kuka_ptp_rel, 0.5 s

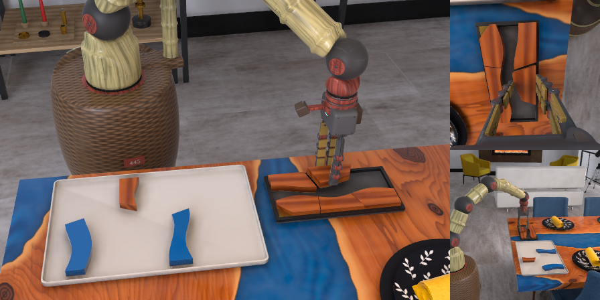R joints -30 33 20 65 0 61 -47, 654 353 837, 0 0 -100, -97 23 0, 52. Torso joints 60. Base. Camera 1505 -245 1678, -73 30 -62, 37 93 1

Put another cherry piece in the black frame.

PTP_REL {A1 0.14, A2 -0.07, A3 0.69, A4 0.67, A5 0.00, A6 -1.29, A7 -0.13}
GRIP(40.4)
